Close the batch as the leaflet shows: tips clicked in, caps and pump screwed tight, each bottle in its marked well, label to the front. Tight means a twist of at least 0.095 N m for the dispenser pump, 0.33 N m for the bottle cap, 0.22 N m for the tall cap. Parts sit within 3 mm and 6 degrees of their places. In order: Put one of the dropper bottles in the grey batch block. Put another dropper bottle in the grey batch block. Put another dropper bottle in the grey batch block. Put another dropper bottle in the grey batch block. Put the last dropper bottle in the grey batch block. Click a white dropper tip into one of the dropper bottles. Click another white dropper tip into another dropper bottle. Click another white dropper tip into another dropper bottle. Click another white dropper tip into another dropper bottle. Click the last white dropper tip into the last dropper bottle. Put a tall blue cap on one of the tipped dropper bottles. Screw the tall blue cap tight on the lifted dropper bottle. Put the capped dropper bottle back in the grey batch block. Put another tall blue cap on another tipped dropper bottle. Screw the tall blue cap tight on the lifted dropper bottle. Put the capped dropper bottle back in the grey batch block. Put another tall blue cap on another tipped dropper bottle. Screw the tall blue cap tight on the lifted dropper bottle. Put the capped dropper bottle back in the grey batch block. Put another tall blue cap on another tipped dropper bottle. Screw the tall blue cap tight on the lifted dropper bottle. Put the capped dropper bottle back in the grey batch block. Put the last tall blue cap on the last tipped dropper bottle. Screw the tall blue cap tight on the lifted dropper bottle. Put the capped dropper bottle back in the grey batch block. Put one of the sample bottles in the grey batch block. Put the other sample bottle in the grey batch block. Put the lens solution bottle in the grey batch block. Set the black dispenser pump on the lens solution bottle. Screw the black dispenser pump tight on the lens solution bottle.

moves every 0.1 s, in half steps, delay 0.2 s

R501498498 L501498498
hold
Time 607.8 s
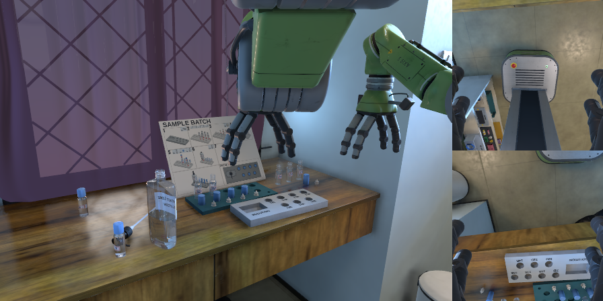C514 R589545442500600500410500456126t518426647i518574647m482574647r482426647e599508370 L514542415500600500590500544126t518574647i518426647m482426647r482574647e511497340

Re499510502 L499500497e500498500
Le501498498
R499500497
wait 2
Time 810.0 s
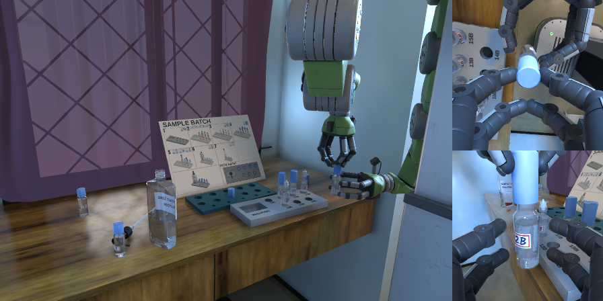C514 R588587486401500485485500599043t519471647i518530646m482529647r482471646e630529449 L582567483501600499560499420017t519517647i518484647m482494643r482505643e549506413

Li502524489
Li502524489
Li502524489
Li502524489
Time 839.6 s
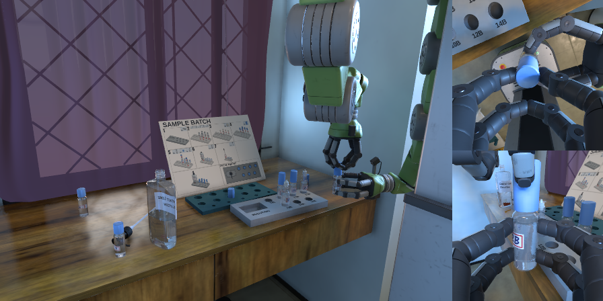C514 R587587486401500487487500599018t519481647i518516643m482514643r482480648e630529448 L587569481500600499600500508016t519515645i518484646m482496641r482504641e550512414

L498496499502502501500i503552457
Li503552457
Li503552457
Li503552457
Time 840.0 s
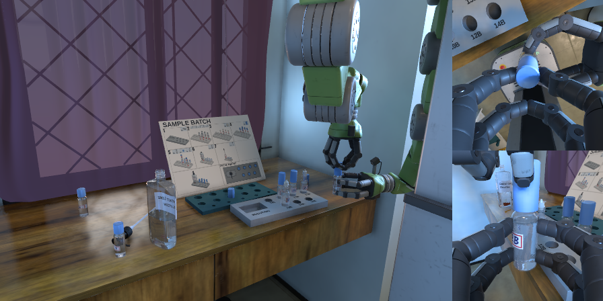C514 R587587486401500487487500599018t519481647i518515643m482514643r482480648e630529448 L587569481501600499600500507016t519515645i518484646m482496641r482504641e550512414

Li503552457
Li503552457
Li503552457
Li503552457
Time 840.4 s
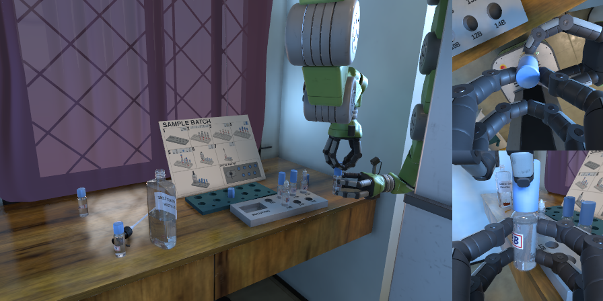C514 R587587486401500487487500599018t519481647i518515643m482514643r482480648e630529448 L587569481500600499600500507016t519515645i518484646m482496641r482504641e550512414

Li503552457
Li503552457
Li504552457
Li504552457
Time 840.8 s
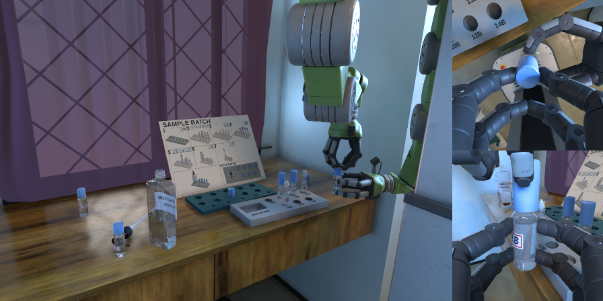C514 R587587486401500487487500599018t519481647i518515643m482514643r482480648e630529448 L587569481500600499600500507016t519515645i518484646m482496641r482504641e550512414

Li504552457
Li504552457
Li504552457
Li504552457
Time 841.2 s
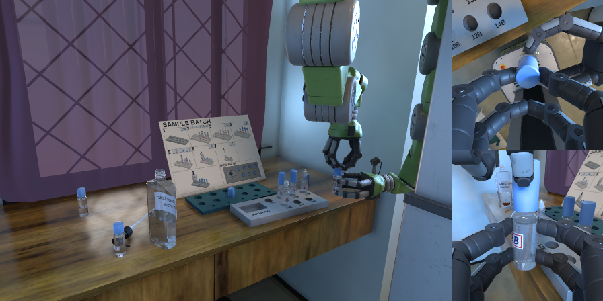C514 R587587486401500487487500599018t519481647i518515643m482514643r482480648e630529448 L587569481500600499600500507016t519515645i518484646m482496641r482504641e550512414

Li504552457
Li504552457
Li504552457
Li504552457
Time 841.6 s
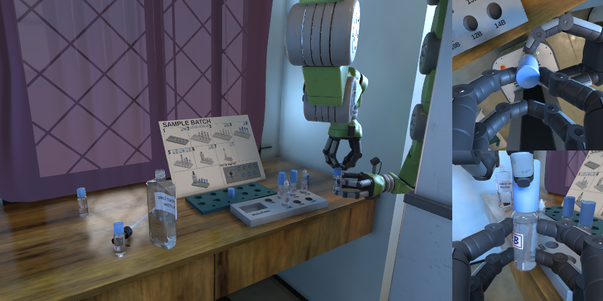C514 R587587486401500487487500599018t519481647i518515643m482514643r482480648e630529448 L587569481500600499600500507016t519515645i518484646m482496641r482504641e550512414

Li504552457
Li504552457
Li505552457
Li505552457
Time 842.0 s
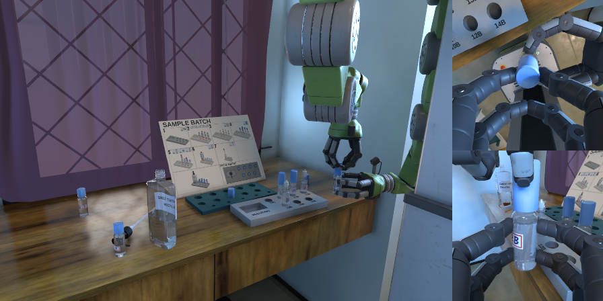C514 R587587486401500487487500599018t519481647i518515643m482514643r482480648e630529448 L587569481500600499600500507016t519515645i518484646m482496641r482504641e550512414

L500498500502496501500t498463476i505551459m500537470r500462470
L504498502502472501500t498465478i505550461m500536473r500464472
Rt499536478i500459475m500459475r500549466 L506496501500454500500t498466479i505549463m500534474r500465473
Rt499525486i500471486m500471486r500537478 L504496500500466500500t498466480i506548465m500534476r500466475
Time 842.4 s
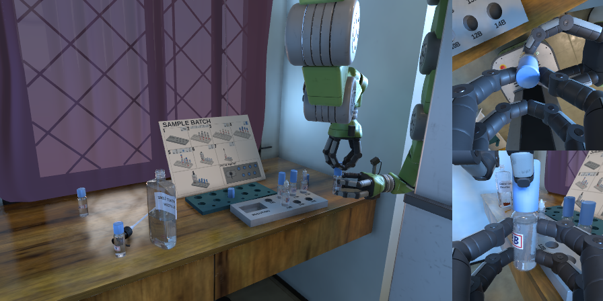C514 R587587486401500487487500599018t519481647i518515643m482514643r482480648e630529448 L587569481500600500600500508016t519515645i518484646m482496641r482504641e550512414

Rt500505496i500495499m500496499r500511494 Lt499467481i506547466m500533476r500467476
Rt500491499i500512503m500513503r500493498 Li506546467m500532477
Rt500490500i500515503m500516503r500491499 Lt500468482i506546468r500468477
Rt500489501i500515503m500517503r500491500 Lt500469482i506545468m500531478
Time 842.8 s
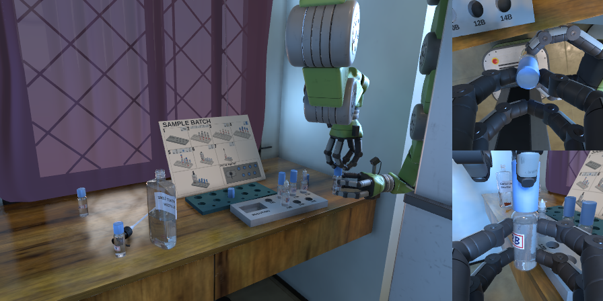C514 R587587486401500486486500599019t518480647i518516644m482514643r482479648e630529448 L588569482500600499595500530016t518516646i518484646m482496641r482505642e551513415

Rt500495500i500508501m500509501 Lt500472485i506541473m500527482r500472481
Rt500499500i500501500m500502500r500498500 Lt500478490i507534481m500520489r500479488
Rt500501500m500498500 Lt500484494i508526488m500512495r500487494
Rr500501500 Lt500486495i508523490m500509496r500490496
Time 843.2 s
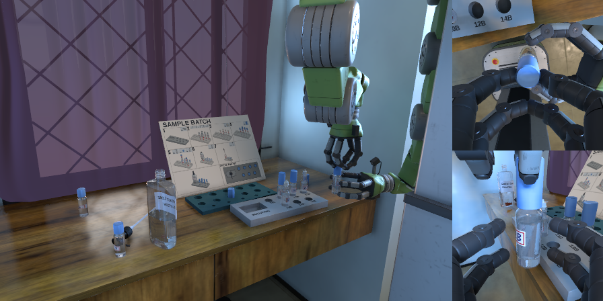C514 R588587486401500485485500599045t519470647i518531647m482531647r482470647e630529449 L588569482500600500595500530016t517516645i518484646m482495641r482505642e551513415

Rt500501500 Li508522490
Li508521490r500490495
Lt501485494i507520491m500508496r500491495
Lt501486495i507519492m500507497r500492496
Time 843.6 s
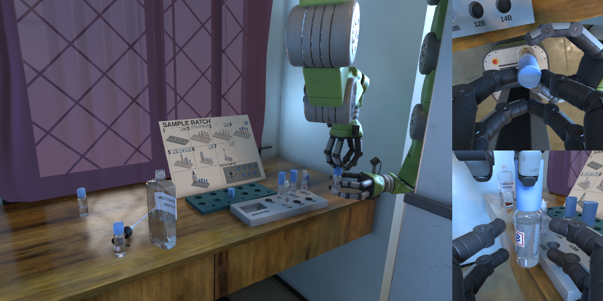C514 R588587486401500485485500599043t519471646i518530646m482529647r482471646e630529449 L588569482500600500595500530017t517517647i518484646m482495643r482506643e551513415

Li507518492
Li507518492
Lt500486495i507518493m500507497r500493497
Lt500487495i507518493
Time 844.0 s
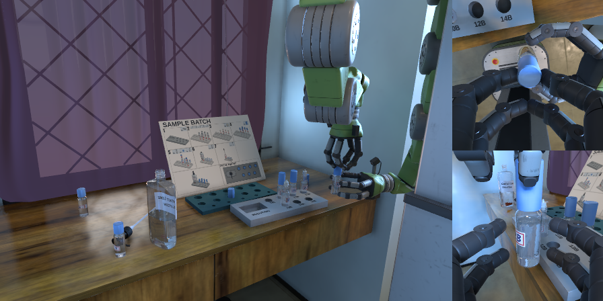C514 R588587486401500485485500599043t519471646i518530646m482529647r482471647e630529449 L588569482500600500595500530018t517518647i518484646m482494643r482506643e551513415

Li507518493m500506497
Li507518493
Li507517493r500494497
Li507517493
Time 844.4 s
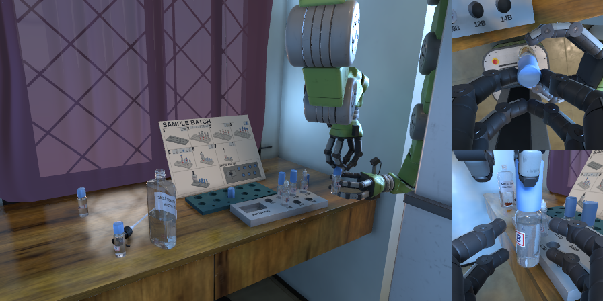C514 R588587486401500485485500599043t519471646i518530646m482529647r482471647e630529449 L588569482500600500595500530018t517517647i518484646m482494643r482506643e551513415

L496500498t500488495i507517493
L482500495i507517493
L465500493i507517493
L446500494i506517493
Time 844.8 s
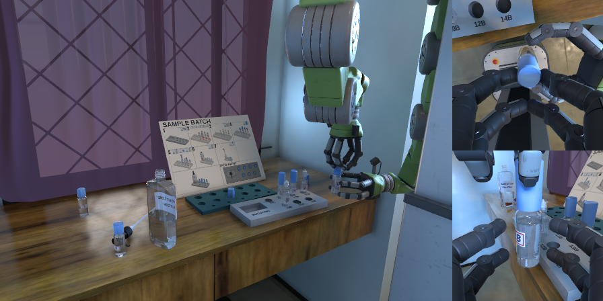C514 R588587486401500485485500599043t519471646i518530646m482529647r482471647e630529449 L587569482500600500595500530018t517517647i518484646m482494643r482506643e551513415

L433502498503500499500i506517493
L421508512504500500500i506517493
L416514530504502500500t501487495i506517493
L421520541504502500500i506517493
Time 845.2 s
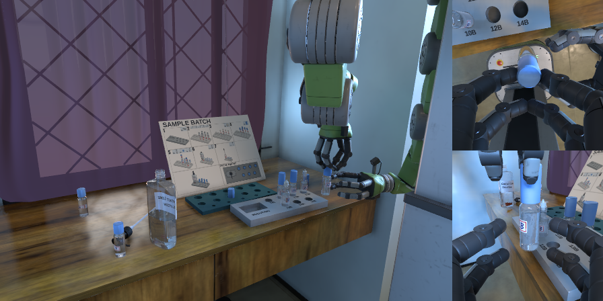C514 R588587486401500485485500599043t519471646i518530646m482529647r482471647e630529449 L577569481501600500595499530018t517517647i518484646m482494643r482506643e547513410

L432524543504500500500t500485494i506521491m500509496r500490495
L458530527504500500500t500482492i506524488m500513493r500487493
L483530511t500480491i505527487m500516492r500484491
L498520499t500478489i505530484m500518489r500481489
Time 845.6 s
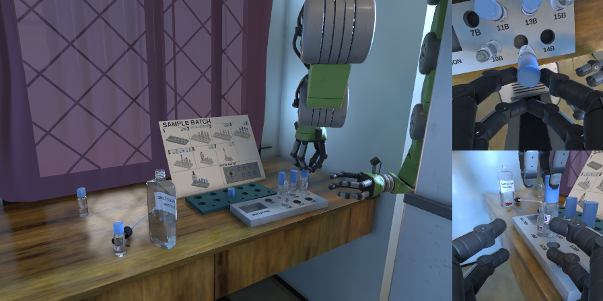C514 R587587486401500485485500599043t519471646i518530646m482529647r482471647e630529449 L561573489502600503596498529018t518517647i518484646m482494643r482506643e545514411

Lt500484493i505522490m500510495r500489495
Lt500488495i506517493m500505497r500494497
L499498497i506518493m500506497r500493497
Lt501487495i505518493
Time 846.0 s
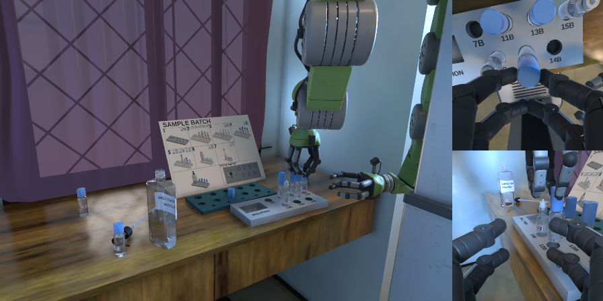C514 R587587486401500485485500599043t519471646i518530646m482529647r482471647e630529449 L559578490502600504596497529017t517517646i518484646m482495642r482505643e545515412

Li505519492m500508497r500492496
Lt500486495i505520492
Li505519492
Li505519492m500508496
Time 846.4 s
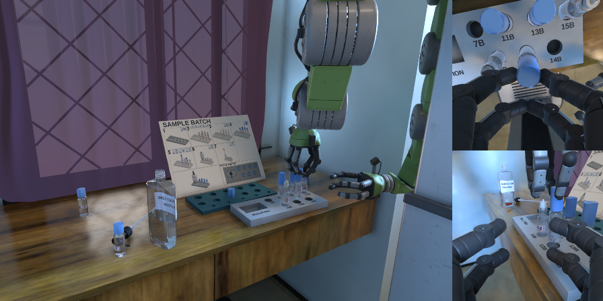C514 R587587486401500485485500599043t519471646i518530646m482529647r482471647e630529449 L559578490502600504596497529018t518517646i518483646m482494643r482506643e545515412

Li505519492
Lt501487495i505519493
Li505518493m500507497r500493497
Li505518493
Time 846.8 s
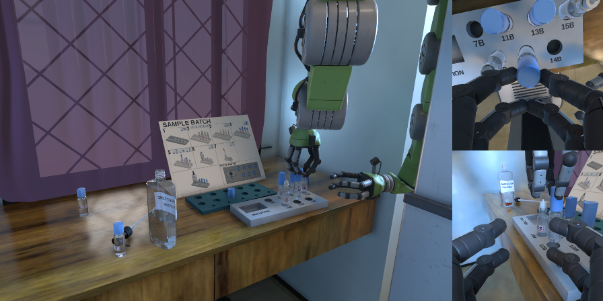C514 R587587486401500485485500599043t519471646i518530646m482529647r482471647e630529449 L559578490502600504596497529018t517517647i518483646m482494643r482506643e545515412

Li505518493m500506497
Li505518493
Lt500488495i505517493r500494497
L501510498502500501500i505517493
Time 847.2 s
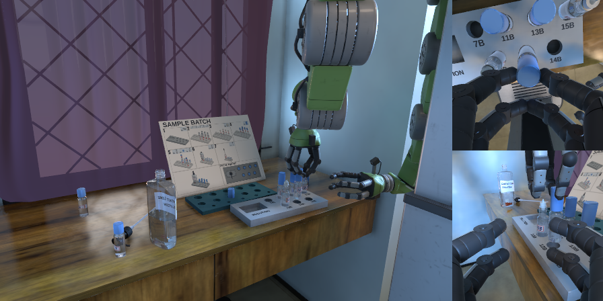C514 R587587486401500485485500599043t519471646i518530646m482529647r482471647e630529449 L559578490502600504596497529018t518517647i518483646m482494643r482506643e545515412

L502524496504502502500i505517493
L502532496i505517493
L499530497i505517493
L499520497i505517493
